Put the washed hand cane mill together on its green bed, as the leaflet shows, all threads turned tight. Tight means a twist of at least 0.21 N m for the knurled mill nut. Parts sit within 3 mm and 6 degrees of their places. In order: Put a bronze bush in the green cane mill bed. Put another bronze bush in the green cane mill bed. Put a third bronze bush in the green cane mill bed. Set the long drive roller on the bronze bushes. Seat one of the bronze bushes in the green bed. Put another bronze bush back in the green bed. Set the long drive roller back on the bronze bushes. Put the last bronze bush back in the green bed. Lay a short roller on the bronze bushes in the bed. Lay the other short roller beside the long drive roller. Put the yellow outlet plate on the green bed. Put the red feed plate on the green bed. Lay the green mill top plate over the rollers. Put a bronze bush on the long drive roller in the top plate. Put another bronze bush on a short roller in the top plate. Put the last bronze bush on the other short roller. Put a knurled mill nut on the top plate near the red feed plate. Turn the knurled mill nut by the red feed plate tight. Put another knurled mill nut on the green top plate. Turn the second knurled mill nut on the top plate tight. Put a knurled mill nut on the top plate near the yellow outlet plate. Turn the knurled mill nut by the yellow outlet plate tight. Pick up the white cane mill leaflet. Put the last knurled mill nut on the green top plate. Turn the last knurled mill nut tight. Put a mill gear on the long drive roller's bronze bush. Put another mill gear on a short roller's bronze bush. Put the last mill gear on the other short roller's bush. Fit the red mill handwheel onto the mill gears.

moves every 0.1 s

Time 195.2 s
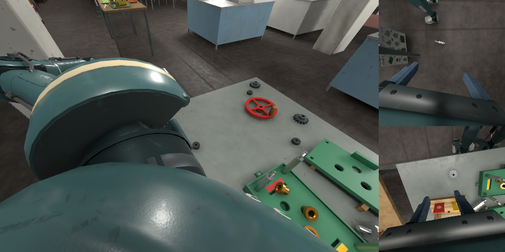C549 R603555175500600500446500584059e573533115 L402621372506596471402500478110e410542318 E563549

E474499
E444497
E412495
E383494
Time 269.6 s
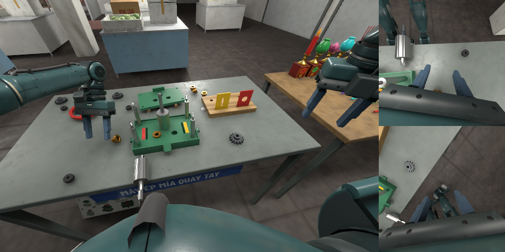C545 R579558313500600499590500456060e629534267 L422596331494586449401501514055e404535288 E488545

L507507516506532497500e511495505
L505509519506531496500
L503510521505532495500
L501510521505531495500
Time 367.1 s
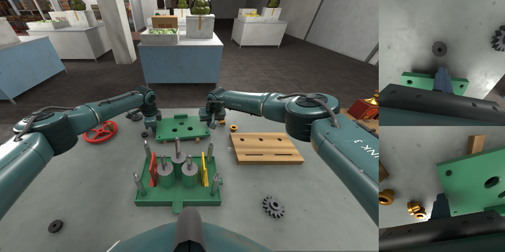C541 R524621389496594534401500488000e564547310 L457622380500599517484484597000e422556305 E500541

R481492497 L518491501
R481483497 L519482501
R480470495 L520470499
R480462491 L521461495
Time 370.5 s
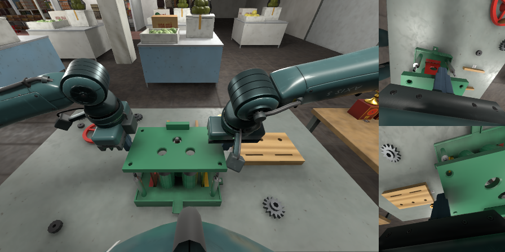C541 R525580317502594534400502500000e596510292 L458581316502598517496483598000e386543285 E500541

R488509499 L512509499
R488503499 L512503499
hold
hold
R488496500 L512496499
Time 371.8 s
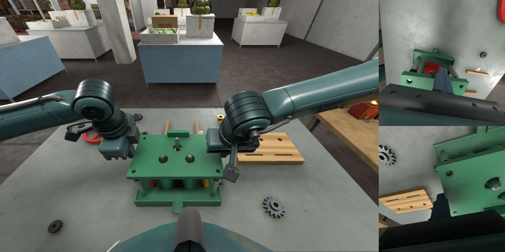C541 R525588317502594535400502500000e595514295 L458589316502598517496483598000e386547284 E500541

R488502499 L512501499
R489502499 L513501499
R489501499 L513501499
R488501499 L513501499
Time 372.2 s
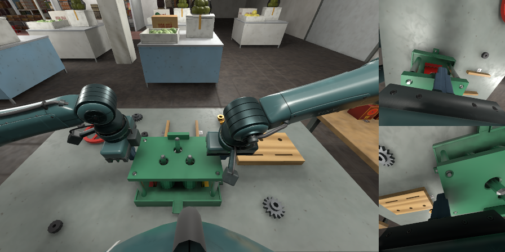C541 R525590317502593536400502500000e595516296 L458592316502598517496483598000e386548284 E500541

R488502499 L512501499
R488502499 L512501499
R488502499 L513501499
R488502499 L513501499
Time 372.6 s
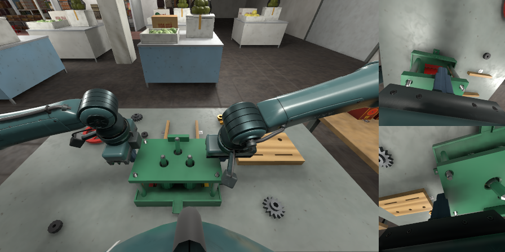C541 R525593317502593535400502500000e594517296 L458594316502598517496483598000e385549283 E500541

R488501499 L513501499
hold
R488497499
hold
hold
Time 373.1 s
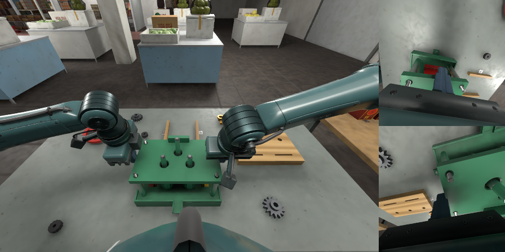C541 R525594317502593536400502500000e594518297 L457595316502598518495482598000e385549283 E500541

R494497499 L507499499
R499497499 L501499499
R506497499 L495499499
R512496499 L489498499
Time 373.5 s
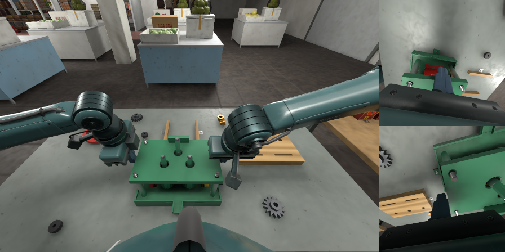C541 R526593317499593536400499498000e597518295 L456594316506598518496482598000e383549281 E500541

R511490500 L488491500
R507483501 L492483500
R504481500 L496481500
R503485500 L498484500
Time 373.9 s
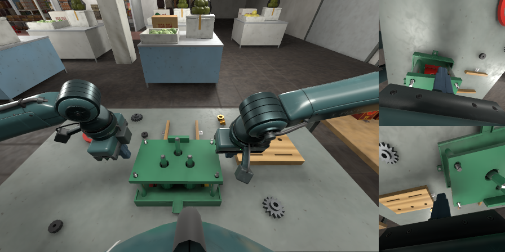C541 R529586317498593536400499498000e602516291 L453588316507598518496482598000e381547278 E500541

R502491500 L499491501
hold
L500500500
hold
R500500502500500500540 L499499499500500500510
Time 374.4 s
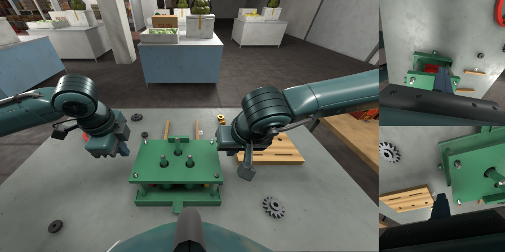C541 R529585317498593536400499498000e603515290 L453586316506598518496482598000e381546278 E500541

R504500510500500500540e501498498 L492496496499500501507
R508501521500500500540 L483491493498500501513
R514500536501500500540 L471484487497500501500
R519500548502500500535 L460478482496500501526
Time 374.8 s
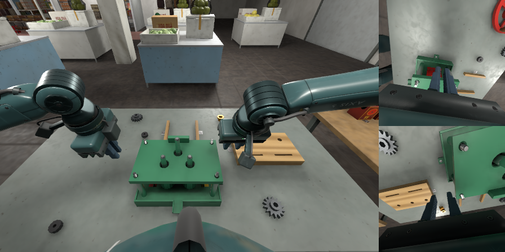C541 R533585326498593536400499498030e605516289 L446583313505599516497484599014e376544272 E500541

R523500555 L454475480495500502500
R523502557502500499500e502506501 L452474479494500502521
R523506558503500499500e497507505 L451473478494500502500
R522512556503500500500e493510509 L451473478494500502516
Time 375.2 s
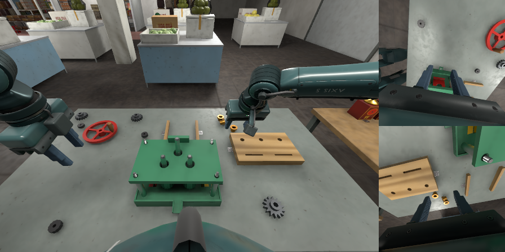C541 R541586347499592539400500498056e605520290 L428573305503599510497491600043e368539254 E500541

R522522554 L453474479494500502500
R520530551503500500500 L458477481495500502508
R519535547 L467482485496500502500
R515535539503500500500 L479489491497500502500
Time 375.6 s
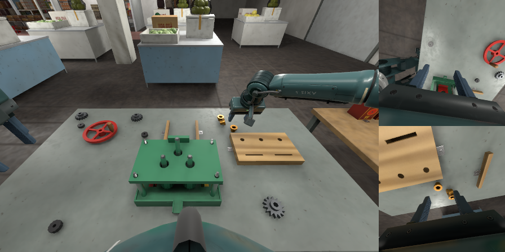C541 R552598372499591541400500498056e601528296 L408562295501600502497498600060e366538240 E500541

R511529530 L489494496
R507519519
R502508509501500500500
hold
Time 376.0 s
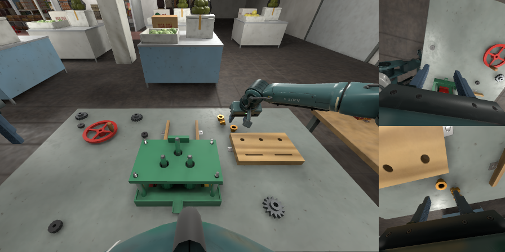C541 R556607381499590543400500498056e597535299 L405560294500600500497500600060e365538239 E500541

hold
R500500500
R500502501
R500509502
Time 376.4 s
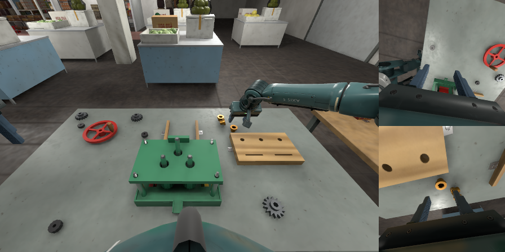C541 R556607381499590543400500498056e597535299 L405560294500600500497500600060e365538239 E500541

R499517504
R500525506501500500500
R500527508
R500523507
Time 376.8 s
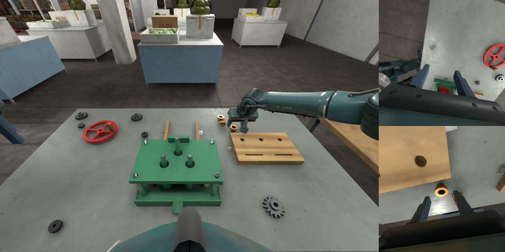C541 R556617384499590544400500498056e594540301 L405560294500600500497500600060e365538239 E500541

R499516505
R500507503
R500502501
hold
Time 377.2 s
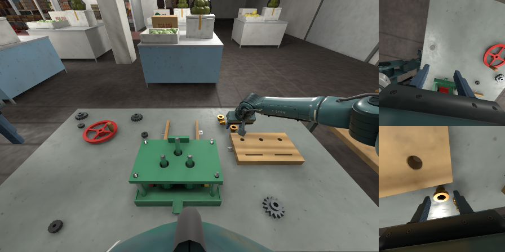C541 R556621385499590544400500498056e592543302 L405560294500600500497500600060e365538239 E500541

R500500499500500500460
R500500500500500500460
R500500500500500500460
R500500500500500500460
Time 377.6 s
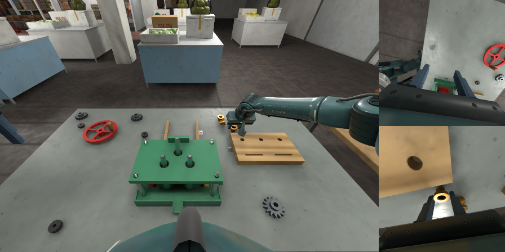C541 R556621385499590544400500498036e592543302 L405560294500600500497500600060e365538239 E500541

R500500500500500500463
hold
hold
hold
R499490499
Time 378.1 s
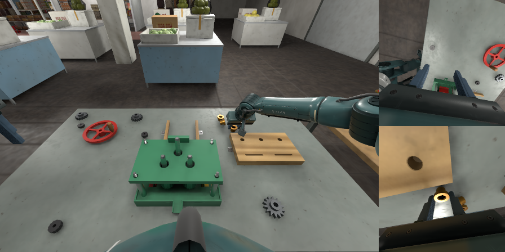C541 R556621385499590544400500498035e592543302 L405560294500600500497500600060e365538239 E500541

R497479497e504485499
R490465491e506477497
R484456484e508471494
R480449480
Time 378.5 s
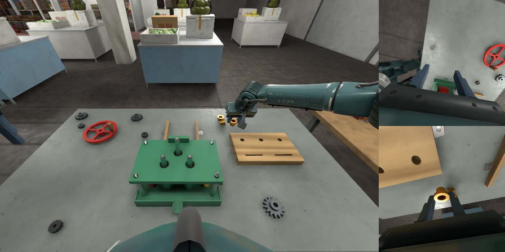C541 R550605380499590545400500498035e595534300 L405560294500600500497500600060e365537239 E500541

R479448479
R478447479
R478447479
R478447479
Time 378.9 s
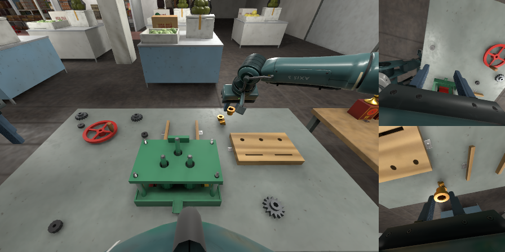C541 R541582371499590545400500498035e596522297 L405560294500600500497500600060e365538239 E500541

R476448477e494471494
R471455472
R467464468
R462476463
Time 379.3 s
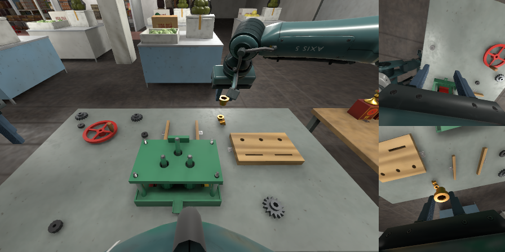C541 R528564358499590544400500498035e593511295 L405560294500600500497500600060e365538239 E500541

R459487460
R457495458499500499500
R456499458e471484504
R457500458500500500500
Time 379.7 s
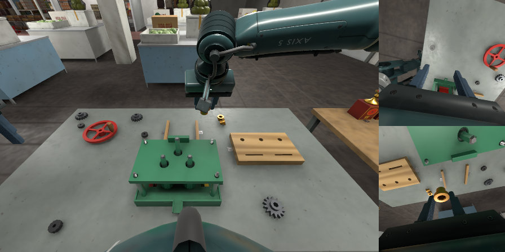C541 R509561340500590544400501498035e583504296 L405560294499600500497500600060e366538239 E500541

R458500458
R459500460
R463501465
R477507477
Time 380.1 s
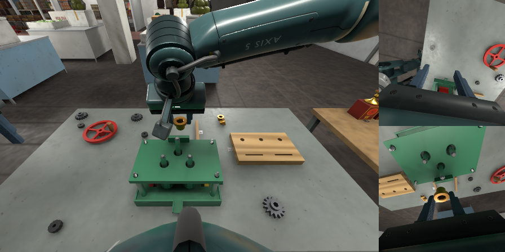C541 R492562323500590544400500498035e567499297 L405560294500600500497500600060e366538239 E500541

R491512490
R498509498
hold
hold
hold
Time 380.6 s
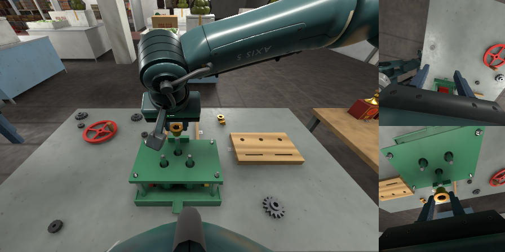C541 R491565322499590544400500498035e565500298 L405560294500600500497500600060e366538239 E500541

R500500500
R499502499
R499504498
R499505498501500499500
R499505498
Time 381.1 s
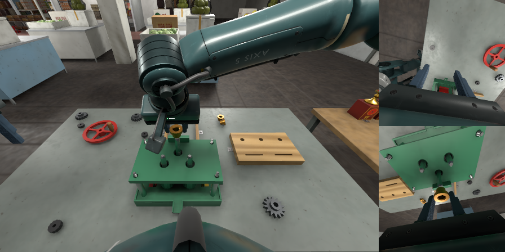C541 R491566322500590545400501498035e564500299 L405560294500600500497500600060e365538239 E500541

R499505498
R500505499
R500505500
R500505500
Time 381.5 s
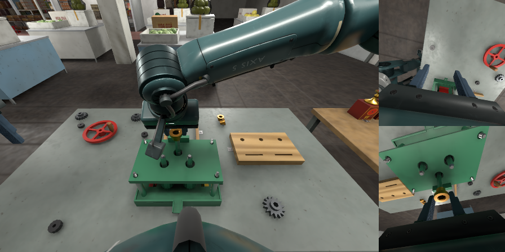C541 R490569321500589545400501498035e563501299 L405560294500600500497500600060e365538239 E500541

R500505500
R500506500
R500507500
R500506499
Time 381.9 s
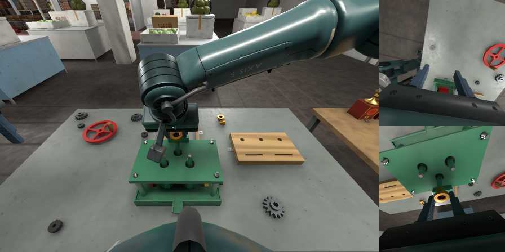C541 R491571321500589545400501498035e562502300 L405560294500600500497500600060e365538239 E500541

R500505499
R499505500
R499505500
R500505500
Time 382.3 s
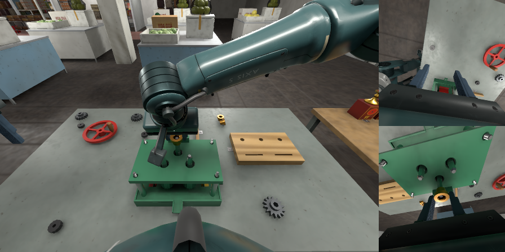C541 R490573321500589545400501498035e562503300 L405560294500600500497500600060e365538239 E500541

R500506499e498499500
R500506499
R500505500
R500505500
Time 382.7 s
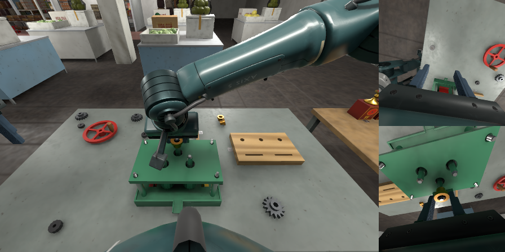C541 R491576321500589545400501498035e561503301 L405560294500600500497500600060e365538239 E500541

R499506500
R499506500
R500505500
R500505500
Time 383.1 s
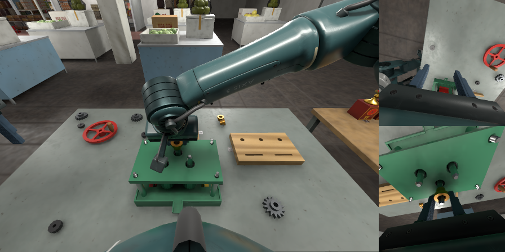C541 R490579321500589545400501498035e561505301 L405560294500600500497500600060e365538239 E500541

R500505500
R500505500
R500506500
R500506500
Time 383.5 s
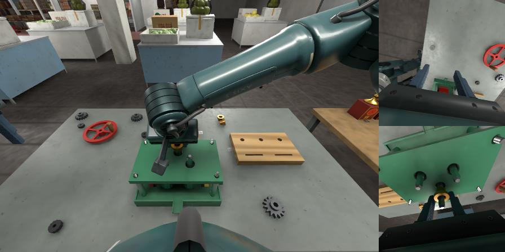C541 R491582321500589545400501498035e560506302 L405560294500600500497500600060e365538239 E500541

R500505500
R500505500
R500506500
R500506500
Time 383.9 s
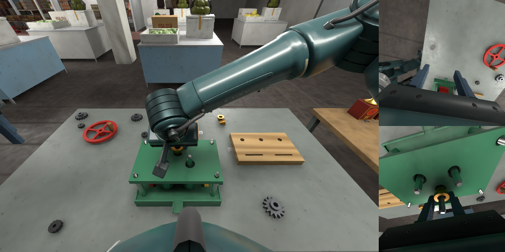C541 R491584322500589545400501498035e560507303 L405560294500600500497500600060e365538239 E500541

R500505499
R500505499
R499505500
R499505500
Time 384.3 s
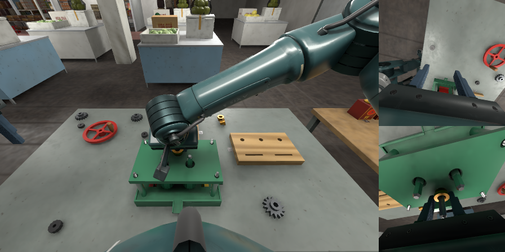C541 R491586321500589545400501498035e559508303 L405560294500600500497500600060e365538239 E500541

R500506500
R500506500
R500506500500500500511
hold
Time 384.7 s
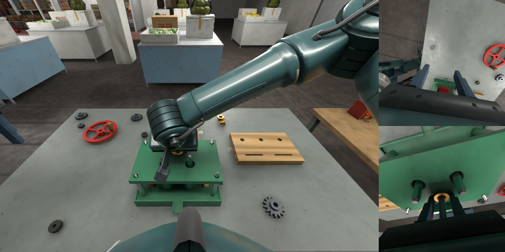C541 R491588322500589545400501498035e559509304 L405560294500600500497500600060e365538239 E500541

R500500500
hold
hold
hold
hold
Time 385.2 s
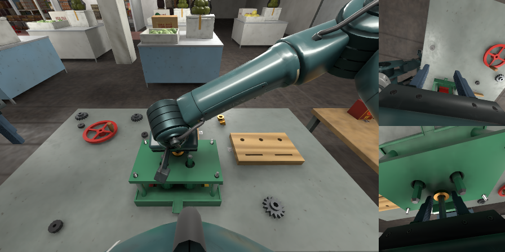C541 R491588321500589545400501498046e559509304 L405560294500600500497500600060e365538239 E500541

hold
R500490501
R500478501
R500463500
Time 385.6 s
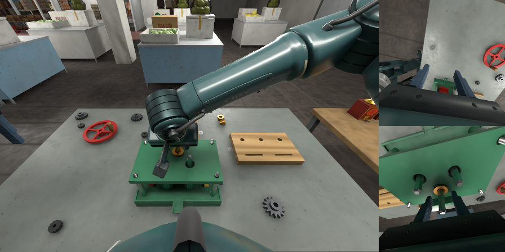C541 R491584322500589545400501498046e560507303 L405560294500600500497500600060e365538239 E500541

R501453502
R506459510
R513477521501500500503
R522500535502500500500
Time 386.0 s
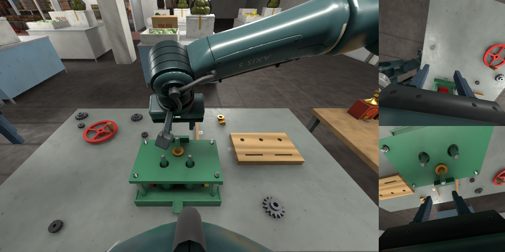C541 R494568328500589546400501498049e566502299 L405560294500600500497500600060e366538239 E500541

R528517543502500500500e524514503
R531525547502500500500e524518504
R531526547503500501500e522520504
R531525547503500501500e519520504
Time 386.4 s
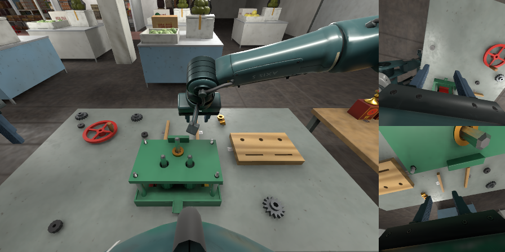C541 R508578348500587549400500498049e576509301 L405560294500600500497500600060e365538239 E500541

R530524547503500500503
R531525548
R531526547502500500504
R531525547503500501500
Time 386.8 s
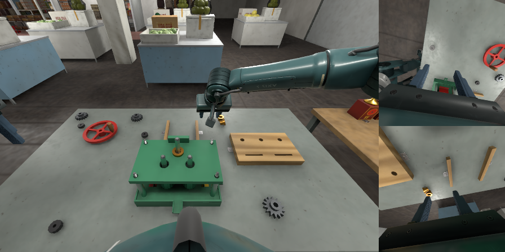C541 R521589369500586551400501498053e582519303 L405560294500600500497500600060e365538239 E500541

R530524547503500501500
R530524547503500500500
R529524547503500500500e494523506
R528523545503500500500e491523506
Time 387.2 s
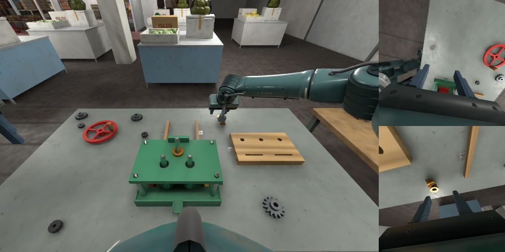C541 R535600389500584554400501499053e582530305 L405560294500600500497500600060e365538239 E500541

R525521541503500501503e489524506
R519516532
R512510521
R504504510
